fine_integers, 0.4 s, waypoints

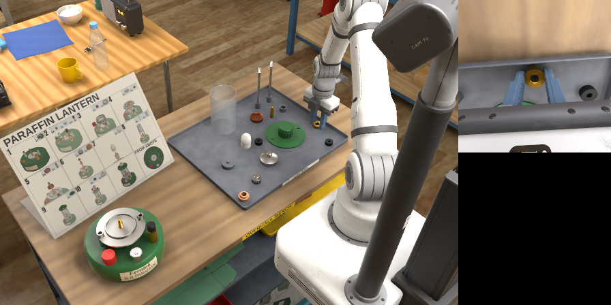R 463 -285 19, -1 0 -100, -100 -5 1, 28. Base. Camera -321 721 1074, 56 -45 -69, -63 -78 0
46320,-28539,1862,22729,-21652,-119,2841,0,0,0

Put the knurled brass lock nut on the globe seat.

46270,-27152,5446,22717,-21655,-120,0,11,2,0
